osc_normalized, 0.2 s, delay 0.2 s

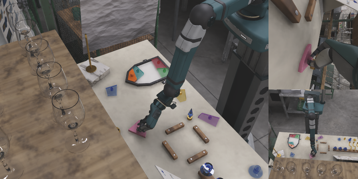R 679 158 29, 60 -36 -72, 52 86 0, 5, tips 15 32 124, 16 60 125, 7 44 66. Camera 989 911 1151, -24 -64 -73, -93 37 -1

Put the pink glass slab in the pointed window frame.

[0.004, -0.006, 0.008, 0.175, 0.212, -0.231, 1.00, 0.000, 0.000, 0.000, 0.000, 0.000, 0.000, 0.000, 0.007, -0.010]
